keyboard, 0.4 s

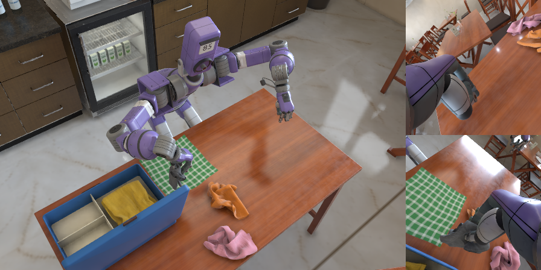R -58 1244 862, -14 98 -10, 79 17 59, 7, tips 16 31 125, 22 53 126, 3 53 126, -13 48 121. L 406 1258 1154, 3 100 -9, -30 9 95, 0, tips 21 -44 80, 17 -48 125, 6 -43 74, -10 -40 66. Base. Camera 1486, 3 77 64, 100 -3 0

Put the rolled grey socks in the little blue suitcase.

R> x7 B -22 -65 0.0
